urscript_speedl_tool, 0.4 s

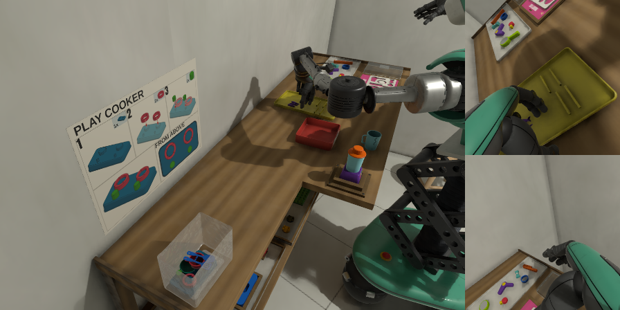R 799 344 1439, -75 64 14, 10 -10 99, 96, tips 15 -12 123, 21 106 124, 4 106 125, -13 107 122, -28 104 102. L 293 609 1174, -10 98 -17, -51 -19 -84, 53, tips 15 -13 124, 24 -80 125, 6 -80 125, -10 -40 66, -21 -39 60. Base. Camera 650, 0 60 80, 100 0 0

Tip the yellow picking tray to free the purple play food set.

speedl(in_tool([0.000, 0.000, 0.000, 0.00, 0.00, 0.00]), a=5) # right
rq_move(0) # right
set_thumb([0.000, 0.000, 0.000]) # right
set_index([0.000, 0.000, 0.000]) # right
set_middle([0.000, 0.000, 0.000]) # right
set_ring([0.000, 0.000, 0.000]) # right
set_little([0.000, 0.000, 0.000]) # right
speedl(in_tool([-0.028, -0.007, -0.005, 0.08, 0.09, -0.79]), a=5) # left
rq_move(136) # left
set_thumb([0.000, -0.004, 0.000]) # left
set_index([0.000, 0.006, 0.000]) # left
set_middle([0.000, 0.006, 0.000]) # left
set_ring([0.000, 0.000, 0.000]) # left
set_little([0.000, 0.000, 0.000]) # left
set_base([0.000, 0.000, 0.000])
